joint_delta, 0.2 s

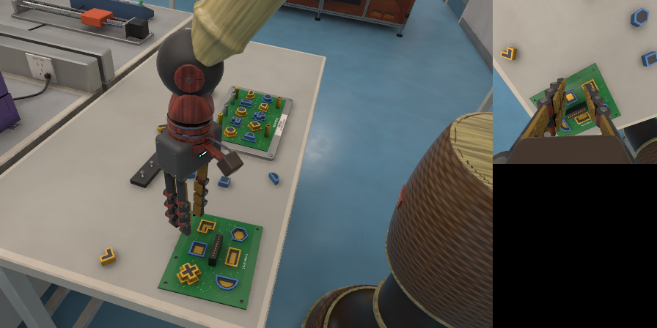R joints -31 30 31 82 1 35 43, 553 322 64, 0 1 -100, -21 -98 -1, 33. Torso joints 261. Camera 335 660 531, 27 -71 -65, -90 -43 11

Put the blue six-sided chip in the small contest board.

R544503497495492507647500
